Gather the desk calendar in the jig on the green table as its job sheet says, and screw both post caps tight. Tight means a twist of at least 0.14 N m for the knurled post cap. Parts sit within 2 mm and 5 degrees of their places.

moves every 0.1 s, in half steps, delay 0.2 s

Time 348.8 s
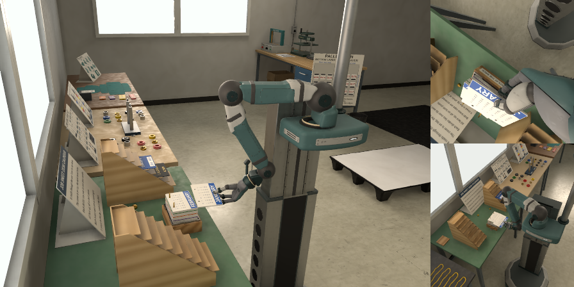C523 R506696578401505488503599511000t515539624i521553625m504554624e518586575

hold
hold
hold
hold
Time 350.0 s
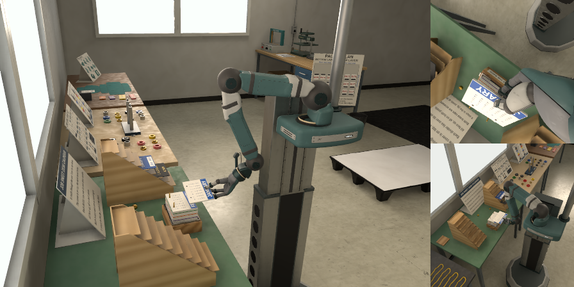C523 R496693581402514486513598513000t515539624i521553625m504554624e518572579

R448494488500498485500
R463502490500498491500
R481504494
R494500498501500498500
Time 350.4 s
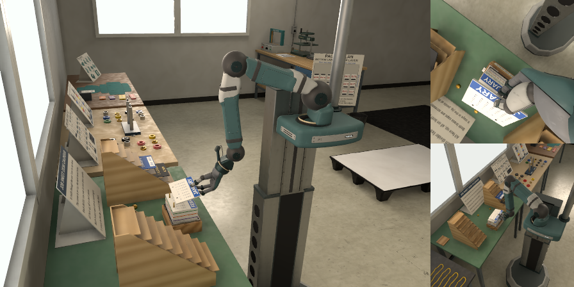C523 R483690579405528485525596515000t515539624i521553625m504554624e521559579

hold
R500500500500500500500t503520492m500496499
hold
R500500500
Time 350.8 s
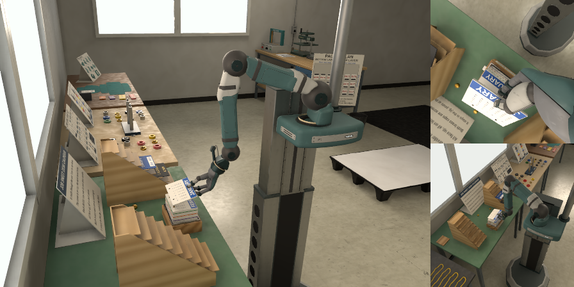C523 R480690578406531484529595515000t515539624i521553625m504554624e522559578

hold
R502506501
R499514502
R499516502
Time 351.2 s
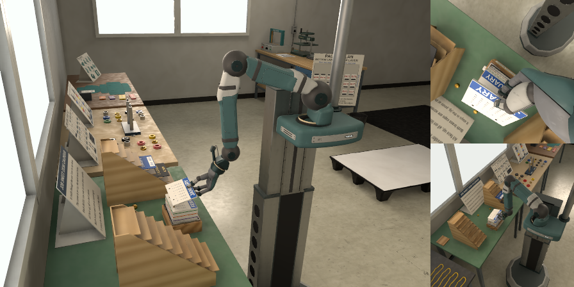C523 R479690578406531484528595515000t515539624i521553625m504554625e522559578

R500516500
R502516501
R502516501
R500516500
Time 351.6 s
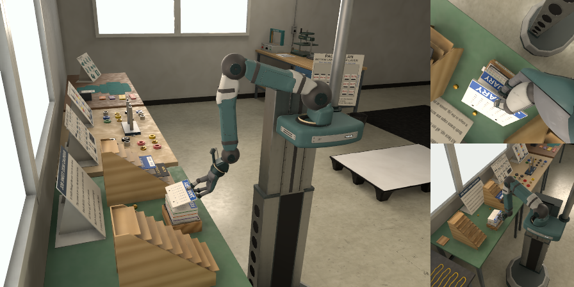C523 R479694578406531484528595515000t515539624i521553625m504554625e520562578

R500514500
R500508500
R500502500
hold
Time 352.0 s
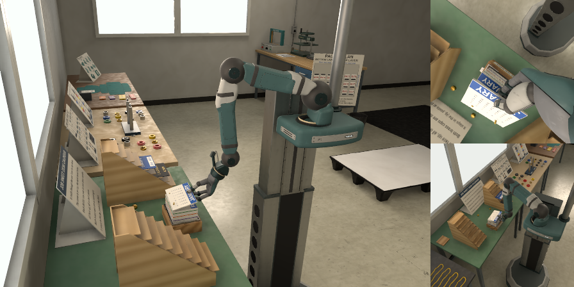C523 R479697578406531484528595515000t515539624i521553625m504554625e519566578

hold
R500500500501498498500t502510497i499494498m500498499
R500500500502498496500t499500500i500499500m500499500
R500498500501500494500t500498500i500502500m500502500
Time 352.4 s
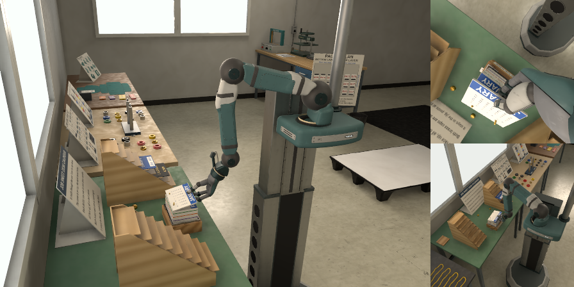C523 R479697578406531484529595515000t515539624i521553625m504554625e519566578

R498498499501500494500t500496500i500504500m500505500
R497500501501500492500t500495500i500507500m500507500
R497500501501500487500i500507500
R500498500500500485500t501498500i500504500m500507502
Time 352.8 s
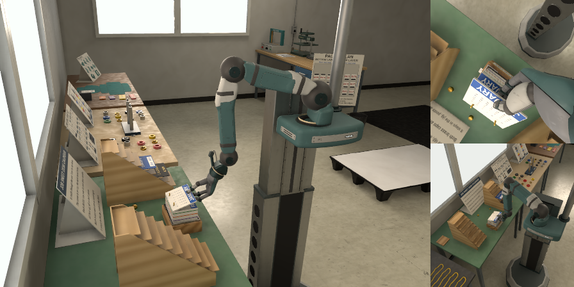C523 R479697578408535484532593516006t514535624i521556625m504556624e520564578

R500498500500500485500t501499500m501508502
R499500502502500486500m501507502
R499500502502500486500m500507502
R503500503502500486500m500507502
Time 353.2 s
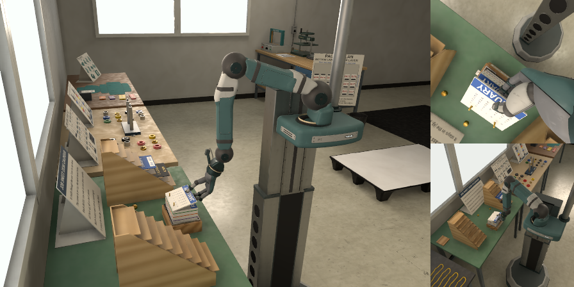C523 R479697578411544484541590516013t515532624i521561625m504559624e521561578

R509502504501500487500m500506502
R517502507501502492500m500502501
R526502509500504496500
R541494516498506499500m500497499
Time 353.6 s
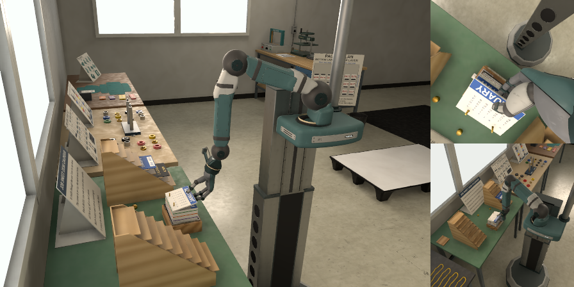C523 R481698579417553485551584517016t515532624i521562625m505565626e522558579

R554486521498508499500m500496499
R560478522497510501500
R558476521498508504500
R544482515
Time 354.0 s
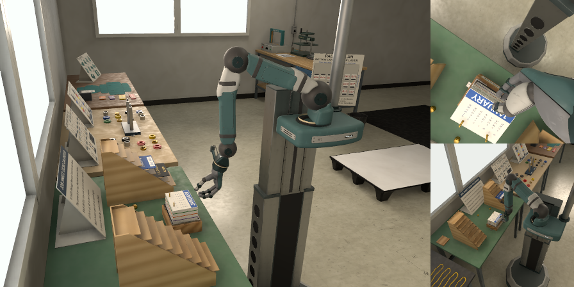C523 R491696583417554489553584514015t515532624i521562625m504563626e523556581

R526490509500502500500
R511496505500502500500
hold
hold
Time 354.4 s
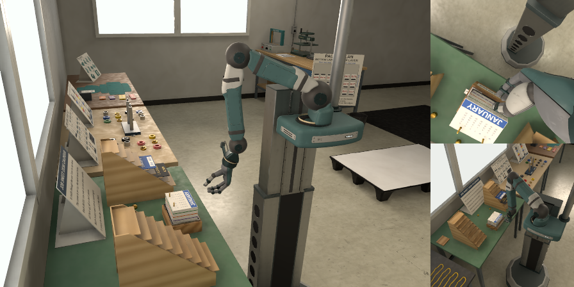C523 R499692585416553491552585512015t515532624i521562625m504562625e524552583

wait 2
B497500500
B490500500
B479500500
B468500500
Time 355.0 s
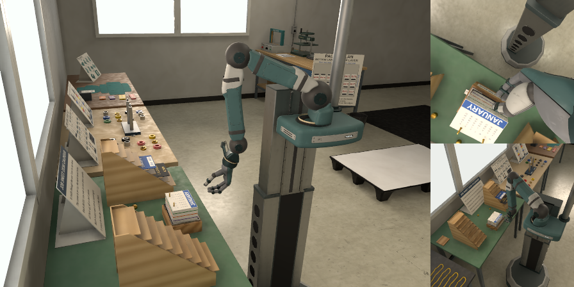C523 R499692586416553491552585512015t515532624i521562625m504562625e524552583

B458500499
B450500499
B443500499
B438500499
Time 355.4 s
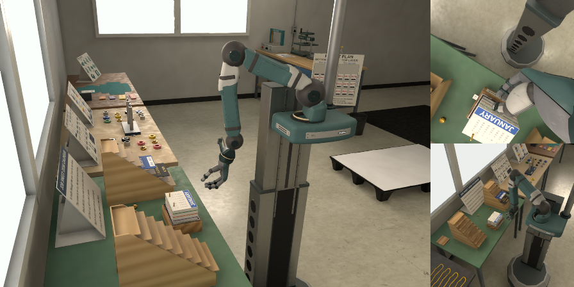C523 R494692598416553491552585512015t515532624i521562625m504562625e520552596

B435500499
B434500499
B435500499
B438500499
